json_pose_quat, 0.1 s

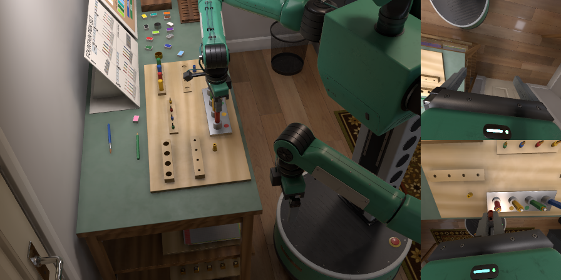R 437 -295 145, -1 0 -100, -27 -96 0, 11. L 531 179 243, 0 0 -100, 42 91 0, 110. Base. Camera 1037 690 1230, -34 -59 -73, -85 53 -4
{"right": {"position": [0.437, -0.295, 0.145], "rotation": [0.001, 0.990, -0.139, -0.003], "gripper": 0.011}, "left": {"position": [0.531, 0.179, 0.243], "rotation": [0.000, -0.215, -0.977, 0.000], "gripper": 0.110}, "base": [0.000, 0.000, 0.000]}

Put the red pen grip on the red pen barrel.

{"right": {"position": [0.430, -0.311, 0.149], "rotation": [0.001, 0.997, 0.079, -0.003], "gripper": 0.000}, "left": {"position": [0.531, 0.179, 0.244]}}
